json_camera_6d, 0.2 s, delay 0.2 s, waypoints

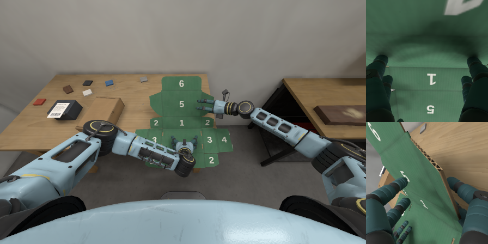R 107 -87 671, -77 -16 62, 61 10 79, 56, tips 19 -36 131, 19 36 131, -19 38 131, -19 -36 131. L 8 101 675, 1 -27 96, -100 1 1, 112, tips 17 68 130, 19 -66 131, -19 -66 131, -19 67 131. Base. Head 0 56. Camera 1494, 0 -56 -83
{"right": {"position": [0.107, -0.087, 0.671], "rotation": [0.187, -0.982, -0.023, 0.612, 0.098, 0.785], "gripper": 0.056, "thumb": [0.019, -0.036, 0.131], "index": [0.019, 0.036, 0.131], "middle": [-0.019, 0.038, 0.131], "ring": [-0.019, -0.036, 0.131]}, "left": {"position": [0.008, 0.101, 0.675], "rotation": [0.012, 0.962, 0.273, -1.000, 0.010, 0.010], "gripper": 0.112, "thumb": [0.017, 0.068, 0.130], "index": [0.019, -0.066, 0.131], "middle": [-0.019, -0.066, 0.131], "ring": [-0.019, 0.067, 0.131]}, "base": [0.000, 0.000, 0.000], "head": [-0.001, 0.978]}

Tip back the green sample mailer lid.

{"right": {"position": [0.107, -0.054, 0.629], "rotation": [0.032, -0.961, -0.276, 0.583, -0.206, 0.786], "gripper": 0.056, "thumb": [0.019, -0.035, 0.131], "index": [0.019, 0.035, 0.131], "middle": [-0.019, 0.032, 0.131], "ring": [-0.019, -0.036, 0.131]}, "left": {"position": [0.007, 0.105, 0.684], "rotation": [0.000, 0.963, 0.271, -1.000, 0.000, 0.000], "gripper": 0.112, "thumb": [0.022, 0.064, 0.131], "index": [0.019, -0.066, 0.131], "middle": [-0.019, -0.066, 0.131], "ring": [-0.019, 0.066, 0.131]}, "base": [0.000, 0.000, 0.000], "head": [-0.003, 0.976]}
